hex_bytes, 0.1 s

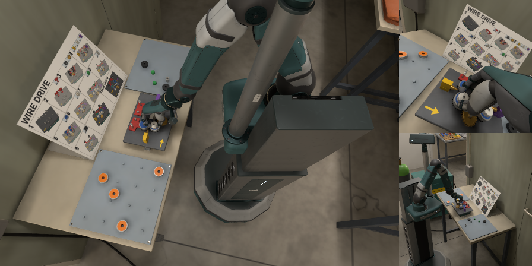R -132 871 404, -3 97 -25, -95 5 31, 17, tips 11 31 123, 23 60 124, 6 65 124. Base. Camera 1827, 4 92 39, 100 -5 0

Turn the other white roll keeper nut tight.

800800800800800800FBB800800800800800800800800800800800800
